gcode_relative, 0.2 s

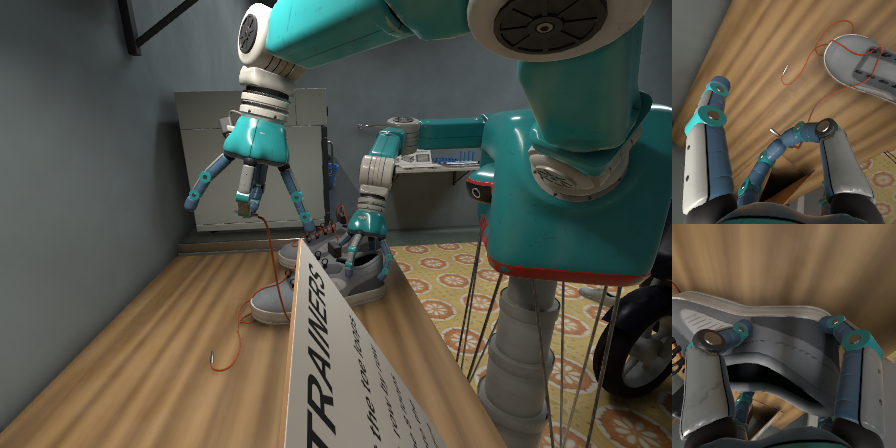R 369 194 58, 8 39 -92, -99 15 -3, 84, tips 0 -51 123, 55 0 123, 0 46 123, -58 0 124. L 458 443 244, 21 14 -97, 33 -94 -6, 0, tips 0 6 111, 76 0 122, 0 -7 111, -84 0 118. Base. Camera 207 803 364, 31 -90 -30, -95 -32 -3

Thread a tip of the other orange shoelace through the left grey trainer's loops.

T1 G91 G1 X0.0 Y0.0 Z0.0 A0.0 B0.0 C0.0 S69.1
T1 M100 (index) -1.0 0.0 -1.0
T2 G91 G1 X0.1 Y-19.7 Z-44.3 A-4.0 B8.0 C-18.9 S0.0
T2 M100 (thumb) 0.0 -1.5 -2.0
T2 M100 (index) -1.2 0.0 0.2
T2 M100 (middle) 0.0 2.5 -4.0
